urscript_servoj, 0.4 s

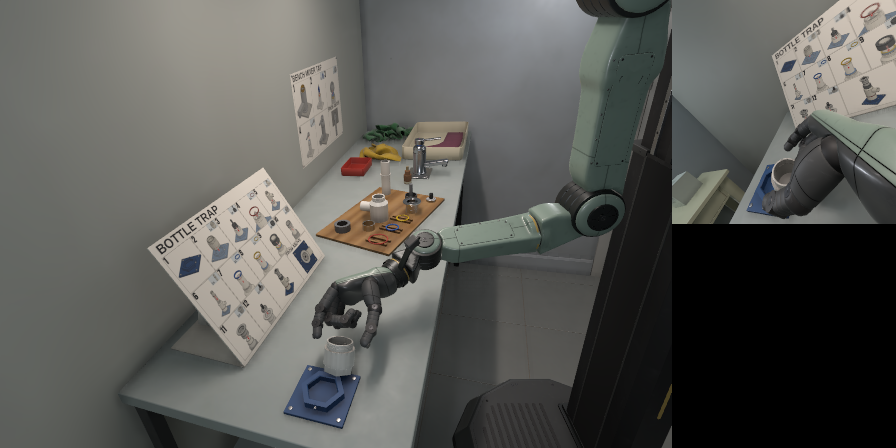R joints -5 -8 93 67 -33 4, 571 207 78, 24 90 -37, 97 -26 0, 50, tips 19 9 149, 19 104 150, 8 53 90, -14 48 80. Torso joints 735. Base. Camera 487 779 617, 11 -88 -47, -99 -7 -10
servoj([-0.0811, -0.1406, 1.6210, 1.1615, -0.5763, 0.0684])
rq_move(144)
set_thumb([0.019, 0.009, 0.149])
set_index([0.019, 0.104, 0.150])
set_middle([0.008, 0.053, 0.090])
set_ring([-0.014, 0.048, 0.080])
set_torso([0.735])
set_base([0.000, 0.000, 0.0000])

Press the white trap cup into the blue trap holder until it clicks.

servoj([-0.0973, -0.1265, 1.5328, 1.2647, -0.5293, -0.0422])
set_thumb([0.019, 0.008, 0.149])
set_middle([0.008, 0.053, 0.089])
set_ring([-0.014, 0.048, 0.081])
